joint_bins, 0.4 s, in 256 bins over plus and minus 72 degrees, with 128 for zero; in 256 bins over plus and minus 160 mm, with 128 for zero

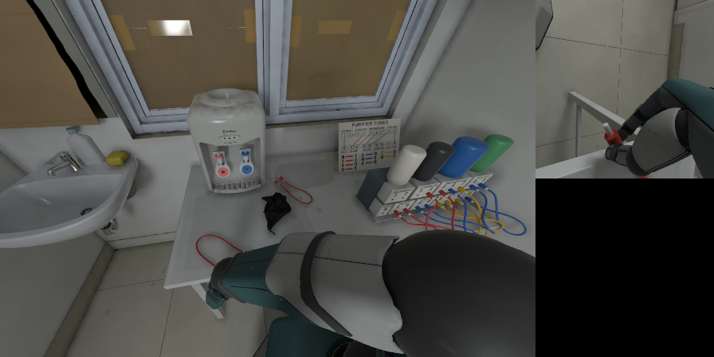R joints -74 6 138 14 -84, 198 358 766, 64 7 -76, -68 51 -53, 1, tips 16 36 124, 16 59 126, 6 45 63. Torso joints 437. Base. Camera 22 190 1397, 73 15 -66, 20 -98 0

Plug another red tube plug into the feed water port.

128 128 128 128 128 0 126 117 135 126 139 135 128 129 127 128 128 128 128
